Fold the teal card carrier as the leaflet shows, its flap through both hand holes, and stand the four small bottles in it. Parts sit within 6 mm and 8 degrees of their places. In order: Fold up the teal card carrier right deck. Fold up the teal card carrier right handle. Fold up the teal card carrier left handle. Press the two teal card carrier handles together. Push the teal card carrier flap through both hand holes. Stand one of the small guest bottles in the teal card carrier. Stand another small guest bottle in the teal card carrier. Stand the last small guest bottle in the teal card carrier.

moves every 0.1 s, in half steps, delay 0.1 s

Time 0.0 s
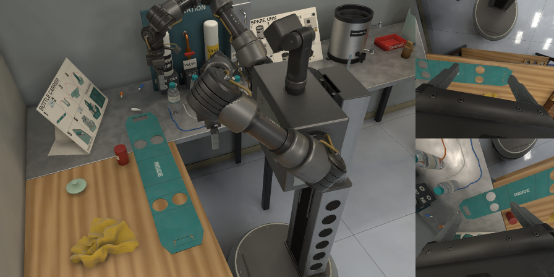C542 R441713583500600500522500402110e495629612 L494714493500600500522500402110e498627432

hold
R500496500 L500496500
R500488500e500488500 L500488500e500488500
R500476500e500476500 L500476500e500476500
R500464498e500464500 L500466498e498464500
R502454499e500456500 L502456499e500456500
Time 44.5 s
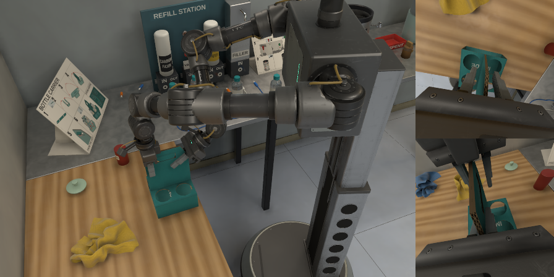C542 R455743489423557473466500594006e483663561 L438743483499600503467496594044e480644443

R501502496500500500500 L521442513572494526500
L523446508583492530500e545546278
L530452503587490533500e568576296
L536460503587490533500
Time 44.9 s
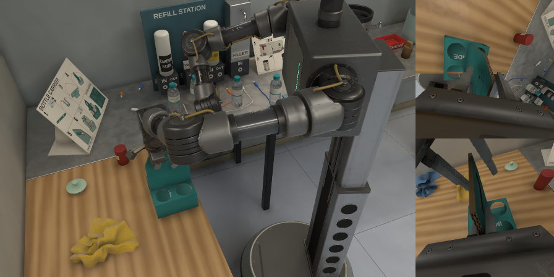C542 R455743489423557473466500594006e483663561 L443733486483589543468454583051e483645407

L537468501586492535495
L533478500580494536500
L525490500570494533495
L510502511550496524500
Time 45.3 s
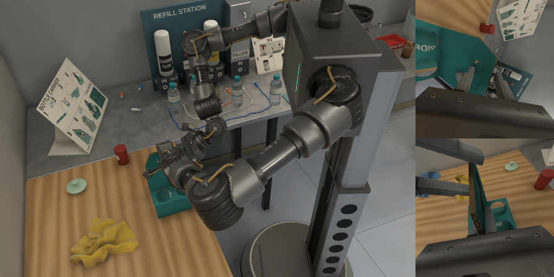C542 R455743489423557473466500594006e483663561 L450726487463549579479413544046e500666380

R500502500 L495508521529498515500
R501502496 L490506526
R504502493 L493506521
R508500485 L496504518
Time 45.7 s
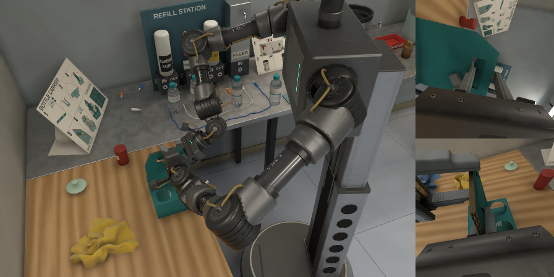C542 R455744489422557473467500594006e483664561 L450727489458525587490403523042e507680380

R509500481 L496504516504500501460
R509500480 L496500518510500502460
R510500478 L495498521517500506460
R509502480 L493490529524502510490
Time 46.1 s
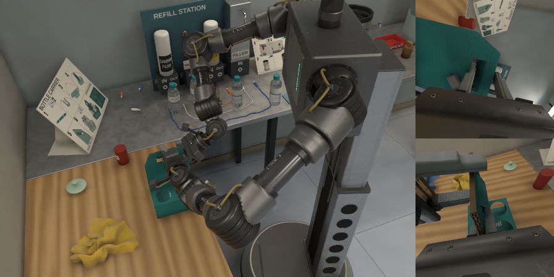C542 R455744488422557475469499595006e484667561 L450728490457522588491402520033e507683382

R508502483 L494496525524502510490
R507504487 L495494521526500510490
R503506495 L496488516526500510474
R499508506 L501486504522500510500
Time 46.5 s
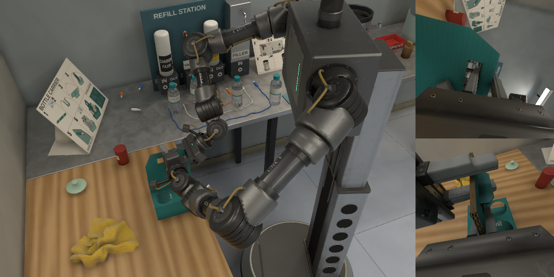C542 R456744487422557473468500595006e483666560 L449726493457508590497400508023e509688385

R500508510 L503486503519500509500e509522514
L502488500513500507500
hold
hold
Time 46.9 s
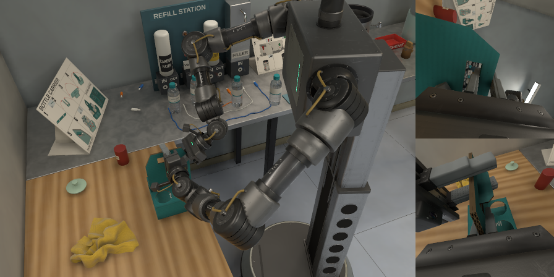C542 R456744488422556473467500594006e483664560 L449725493456498590502400498023e511692387

hold
R496504507 L501498496500502500500
R496500509 L502504492495502497513
hold
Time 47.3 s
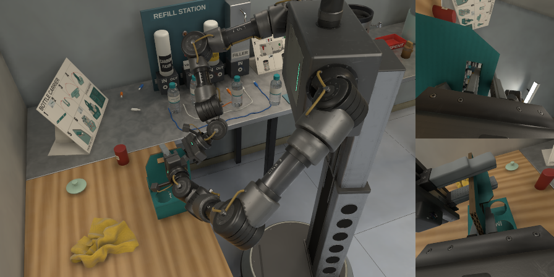C542 R456744488422556473467500594006e483664560 L449725493456497590502400498023e511693387

hold
hold
R500498500 L503500495
L510500478496500499500
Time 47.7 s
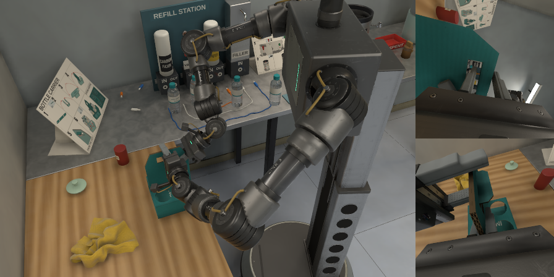C542 R455744489423557473466500594006e483663561 L449726492456500590500400500036e511691386

R499498504 L518498453491500496500
R495494521500502500500 L526494424481498491500
R488488542 L536490404476494488500
R478486565500504500500 L541480397471486485500
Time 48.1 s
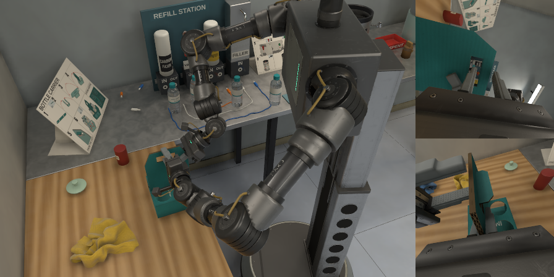C542 R455744490423557473467500594006e482663562 L452726485456506590497400506036e513687378

R470488583500506500500 L545470400469476482500e550418405
R464492598500508500500e497458563 L546462402470468480500e554418414
R462496608500508500500e506472580 L544464410473468483500
R461500612500508500500e515488600 L531476440482478488500
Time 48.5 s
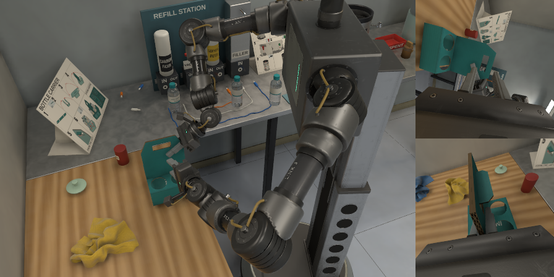C542 R450741504422557475470500595006e481655571 L460721465446528579484404523036e523672360

R461502610500506502500e525500609 L514490475
R463504604500506502500e531512602 L500498498
R464506596500506502500e537520595
R469510579500506500500e535524576
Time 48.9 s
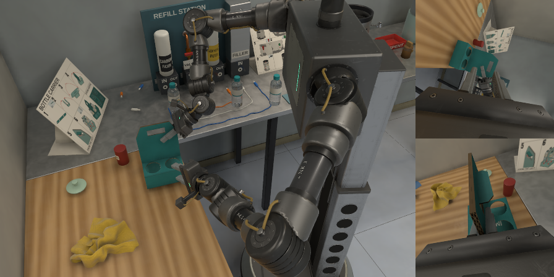C542 R442742525421557479475500597006e485654591 L465717457440537571476407529036e528666354

R477512562e531526559
R488508534e517514531
Re507508512
hold
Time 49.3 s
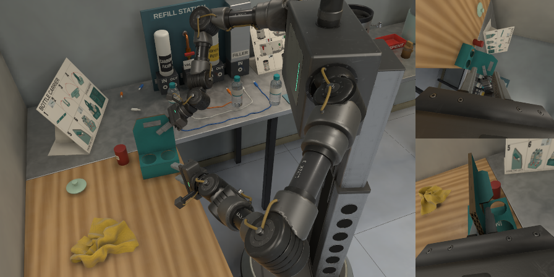C542 R437744538420557481477500597006e491658603 L464717457441537571476407529036e528666354

hold
hold
R502500500500500500523
hold
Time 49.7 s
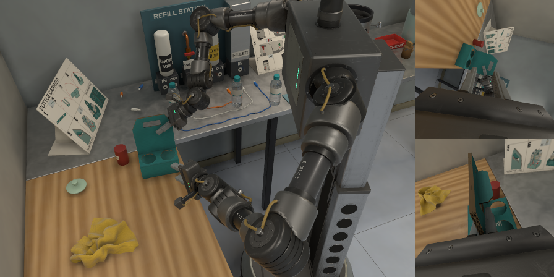C542 R437744538420557481477500597006e491659603 L464718457441537571476407529036e528666354

hold
hold
hold
hold
R516490504e507500514
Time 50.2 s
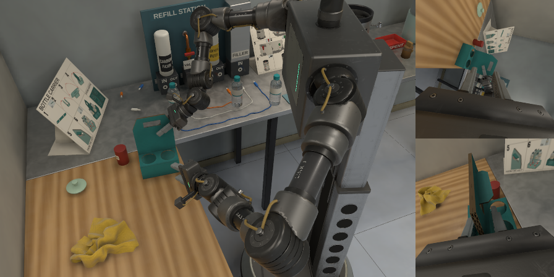C542 R437744538420557481477500597029e491659603 L464718457441537571476407529036e528666354

R541472508e523506541
R562456515499504498500e538510563
R568452518500508492500e548520567
R566454518503510488500e544516558
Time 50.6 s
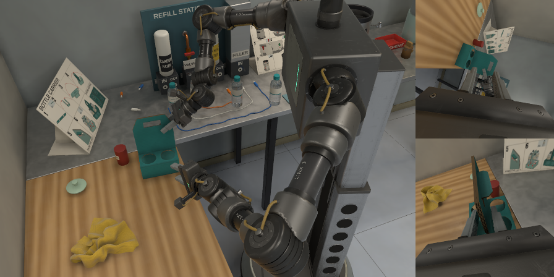C542 R443740539420558482478500597029e494660609 L464718457441537571476407529036e528666354

R560458523503510488500
R541468543501512486500
R523480567502514484500
R510488587502516482500
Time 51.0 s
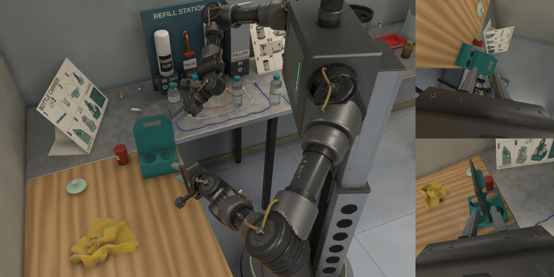C542 R455731545425565488485501599029e503661621 L464717457441537571476407529036e528666354

R500498611502520476500
R489508633501526469527
R482512652500532465500e536446548
R481514656501532463500e538452548
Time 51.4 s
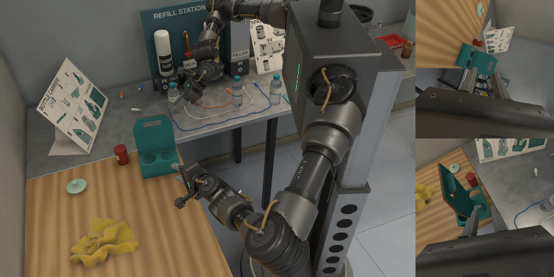C542 R454731567435576499499501600031e509652630 L464717457441537571476407529036e528666354

R480512653498530465500e539458542
R480512652496528466500
R480512652495526470500
R479514647494522474500
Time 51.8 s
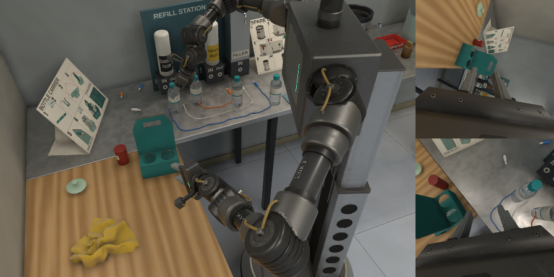C542 R451733593453588508517500599056e514647636 L464717457441537571476407529036e528666354

R482516634496516481500
R483518615498510489500
R487520587499504496500
R490518568
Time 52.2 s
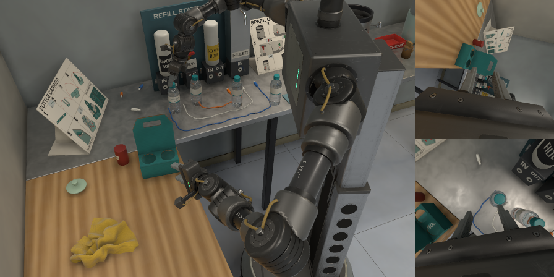C542 R446737621467594510528500596056e520647640 L464717457441537571476407529036e528666354

R495512540
hold
hold
hold
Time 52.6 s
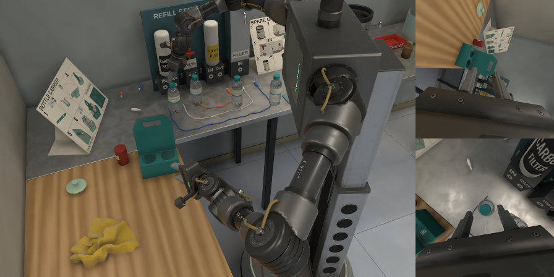C542 R445739628467594509529501596056e521647640 L464717457441537571476407529036e528666354

hold
R498522500
R496546499502500500495e486514488
R496556499e485522486
